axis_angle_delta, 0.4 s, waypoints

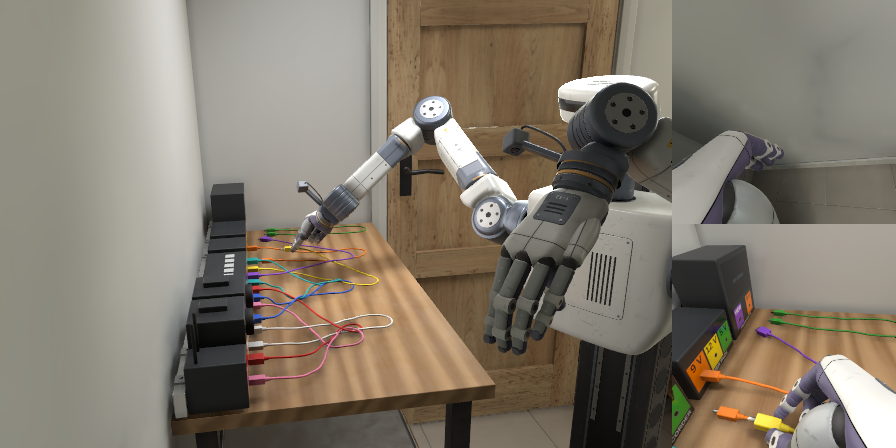R 269 -736 51, 46 -38 -80, -64 -77 0, 2, tips 15 33 124, 16 57 125, 7 44 66, -10 41 58, -21 40 53. L 602 171 277, 0 0 -100, -100 0 0, 96, tips 15 12 123, 21 -106 124, 4 -106 125, -13 -107 122, -28 -104 102. Base. Camera 1104 463 551, -61 -74 -29, -77 64 -2

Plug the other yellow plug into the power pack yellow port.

right position: -0.4 -8.4 1.5; rotation: 0.02 0.03 1.00 5.4; gripper: 0.0; thumb: 0.1 0.9 -0.3; index: 0.1 -0.9 -0.3; middle: 0.0 0.1 -0.3; ring: 0.0 0.1 -0.2; little: 0.0 0.1 -0.1
left position: 0.0 -0.1 0.0
base: 0.0 0.0 0.0
